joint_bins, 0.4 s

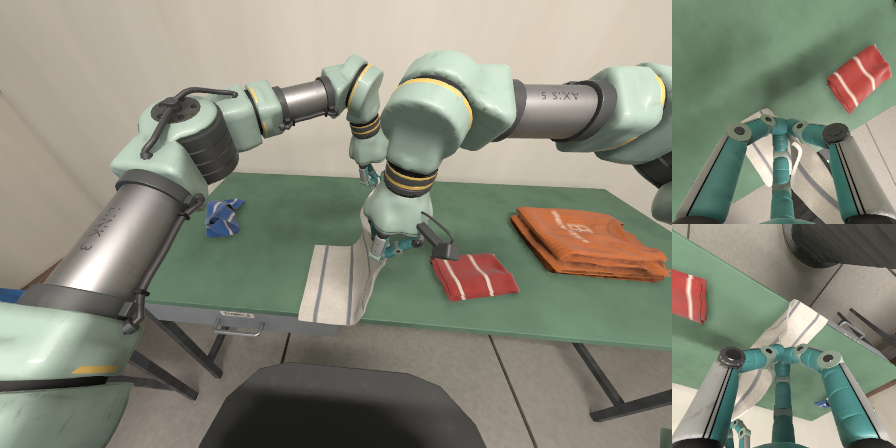R joints 115 25 -86 120 -105 108 151, 386 -53 1086, 12 5 -99, -1 100 5, 0, tips 0 -7 142, 1 3 140, -9 3 144. L joints 108 6 -94 62 -104 89 -59, 634 -53 1087, 27 -26 -93, -3 -97 26, 0, tips 0 9 144, 6 1 141, -1 -6 141. Torso joints 335. Base. Head 5 40. Camera 112 7 1379, 76 7 -65, 9 -100 0

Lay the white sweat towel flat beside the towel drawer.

123 151 119 144 121 127 118 52 128 128 128 128 128 128 128 128 128 117 111 130 117 124 114 140 54 128 128 128 128 128 128 128 128 128 128 128 128 128 128 128
